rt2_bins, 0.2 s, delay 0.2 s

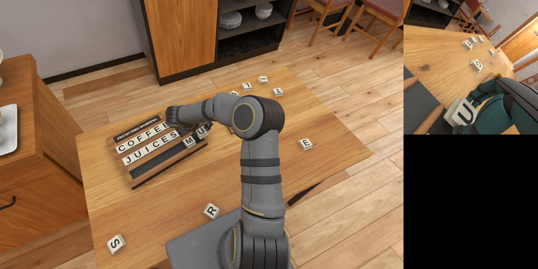R 516 -80 52, 0 0 -100, 18 -98 0, 35, tips 12 15 104, 20 63 106, 5 63 105. Base. Camera 62 129 794, 50 -23 -84, -42 -91 0

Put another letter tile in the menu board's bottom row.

0 128 128 122 128 128 128 191 128 128 128 128 128 128 128 128 128 128 128 128
